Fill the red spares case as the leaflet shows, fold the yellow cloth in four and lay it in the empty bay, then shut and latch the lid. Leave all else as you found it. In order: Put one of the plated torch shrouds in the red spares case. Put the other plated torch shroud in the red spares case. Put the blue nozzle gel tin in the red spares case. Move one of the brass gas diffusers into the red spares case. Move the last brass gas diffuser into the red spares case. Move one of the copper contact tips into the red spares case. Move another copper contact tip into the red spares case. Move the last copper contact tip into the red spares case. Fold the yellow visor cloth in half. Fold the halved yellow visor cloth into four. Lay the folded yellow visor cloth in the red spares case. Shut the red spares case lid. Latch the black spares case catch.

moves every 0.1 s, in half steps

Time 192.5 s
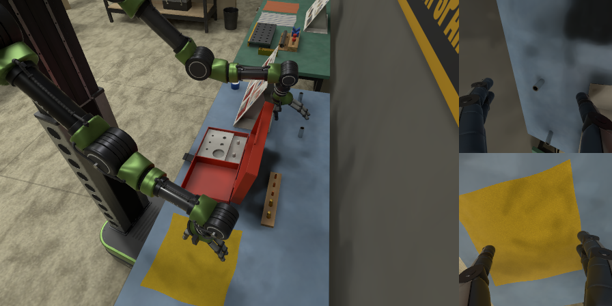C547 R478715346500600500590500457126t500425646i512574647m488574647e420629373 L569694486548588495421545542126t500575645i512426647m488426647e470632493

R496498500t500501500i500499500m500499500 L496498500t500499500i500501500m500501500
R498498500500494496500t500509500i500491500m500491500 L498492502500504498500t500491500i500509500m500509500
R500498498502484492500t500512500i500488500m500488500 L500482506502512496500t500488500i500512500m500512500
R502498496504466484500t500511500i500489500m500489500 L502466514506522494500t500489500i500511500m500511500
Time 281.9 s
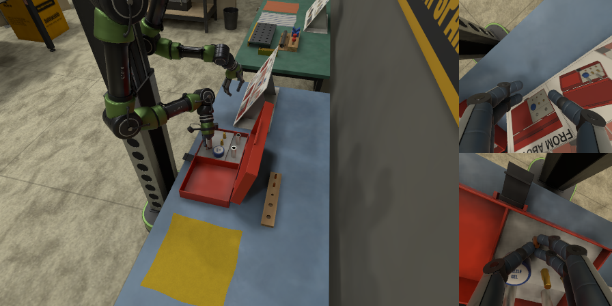C547 R474721467496600506476493597000t500491646i512511648m488505645e408648426 L505707555500600500584500554039t500529645i512472647m488472647e405639556

R498506500
R498512500t500502499i500494498
Rt500501500i500498499
R500506500t500499500i500501500m500501500
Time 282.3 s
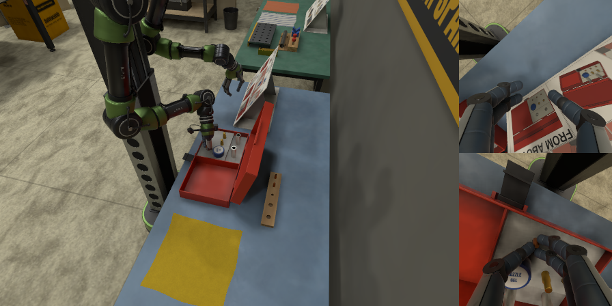C547 R474723467496600506476493597000t500490646i512511648m488505645e408648426 L505707555500600500584500554039t500529645i512472647m488472647e405639556

Rt500498500i500502500m500503500
Rt500497500i500503500m500504500
Rt500495500i500504500m500505500
Rt500494499i500504499m500507500
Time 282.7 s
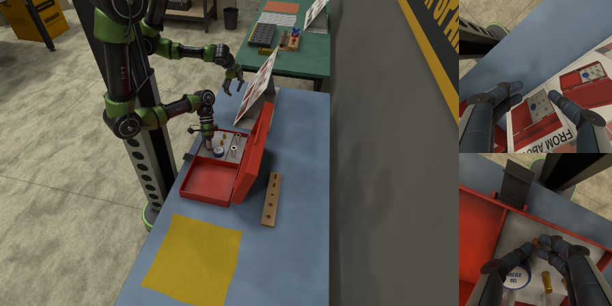C547 R474723467496600506476493597007t500487646i512515648m488509645e408648426 L505707555500600500584500554039t500529645i512472647m488472647e405639556

Rt500494499i500501499m500506501
Rt500497499
Rt500499500
R500498500t500499501i500501500m500504501
R500486500
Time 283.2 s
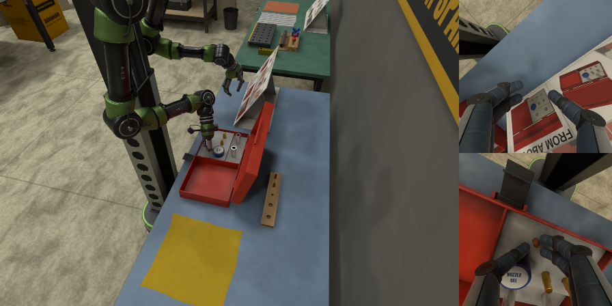C547 R474723467496600506476493597015t500482646i512516647m488515646e408648426 L505707555500600500584500554039t500529645i512472647m488472647e405639556

R500472500
R503462496m500501500
R506456489496502499500
R516444471494504499500
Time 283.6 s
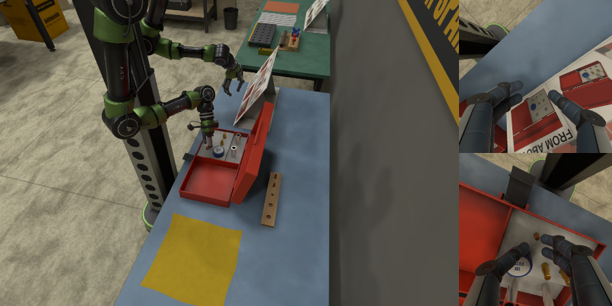C547 R475716466496600505476494597017t500482646i512516647m488516647e408648426 L505707555500600500584500554039t500529645i512472647m488472647e405639556

R527426450493506496500
R539412430493510496500
R545404420495512495500
R549402412495514493500
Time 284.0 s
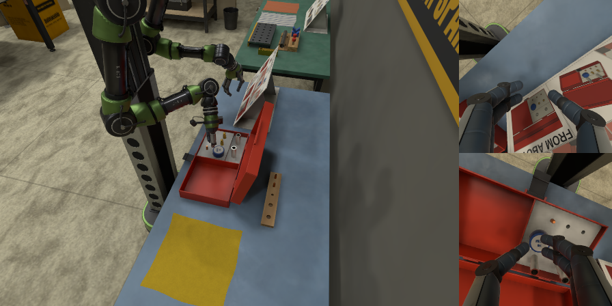C547 R481702455498600503482497598017t500482646i512516647m488516647e404647429 L505707555500600500584500554039t500529645i512472647m488472647e405639556

R550402408497514493500
R552402407498516491500
R556402407496516491500
R558404408496514489500
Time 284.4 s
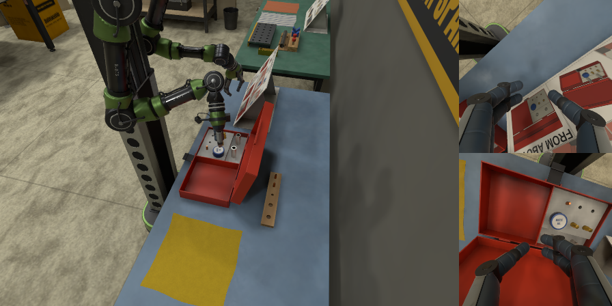C547 R490685439503600502490498600017t500482646i512516647m488516647e404648437 L505707555500600500584500554039t500529645i512472647m488472647e405639556

R560404408495514487500
R562406409495514485500
R566408409495514485500
R572412411495516483500
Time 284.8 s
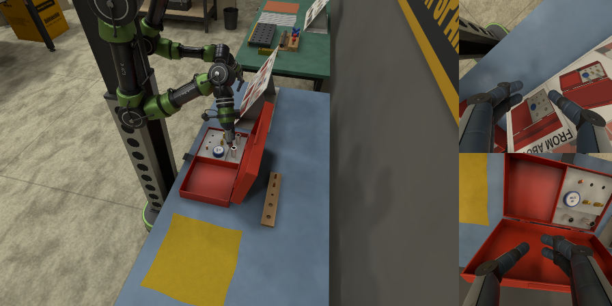C547 R501670424511599500498500600017t500482646i512516647m488516647e414650442 L505707555500600500584500554039t500529645i512472647m488472647e405639556

R579418412495516483500
R589432414495520483500
R599448416497524485500
R608476420499528487500
